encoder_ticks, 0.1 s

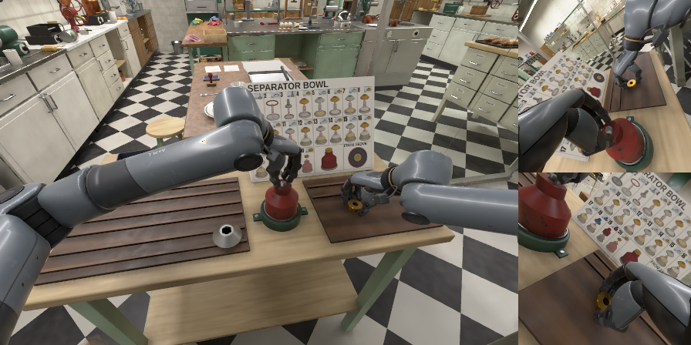R joints 87 87 -106 121 61 -30 46, 576 -232 24, 1 0 -100, 91 42 1, 33, tips 16 23 123, 26 71 125, 6 73 125, -14 65 121. L joints 63 46 -51 117 62 -73 34, 546 -27 135, 1 -1 -100, -70 71 -2, 19, tips 17 -29 124, 25 -65 125, 6 -65 124, -13 -40 67. Torso joints 579. Base. Head 3 40. Camera 135 5 494, 77 4 -64, 6 -100 0
3035,3039,846,3428,2737,1712,2569,33,16,23,123,26,71,125,6,73,125,-14,65,121,2768,2569,1468,3381,2751,1215,2430,19,17,-29,124,25,-65,125,6,-65,124,-13,-40,67,579,0,0,2048,2086,2499

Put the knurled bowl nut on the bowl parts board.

3031,3037,846,3426,2733,1714,2571,39,16,18,123,26,76,125,6,79,125,-15,73,121,2763,2568,1464,3380,2744,1220,2430,19,17,-29,124,25,-64,124,6,-65,124,-13,-40,67,579,0,0,2048,2084,2500
